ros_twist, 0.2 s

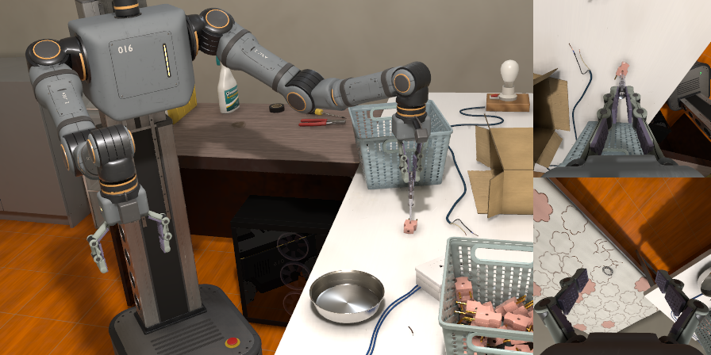R 641 -216 190, 0 0 -100, 0 100 0, 106. L 589 459 149, -1 0 -100, -39 -92 0, 11. Camera 1676 -405 806, -82 38 -42, 45 89 -9

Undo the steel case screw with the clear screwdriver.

right_twist: {linear: {x: 0.003, y: 0.002, z: -0.001}, angular: {x: 0.00, y: 0.00, z: 0.00}}
right_gripper: {position: 0.106}
left_twist: {linear: {x: 0.002, y: 0.005, z: 0.019}, angular: {x: 0.02, y: -0.02, z: -1.49}}
left_gripper: {position: 0.002}
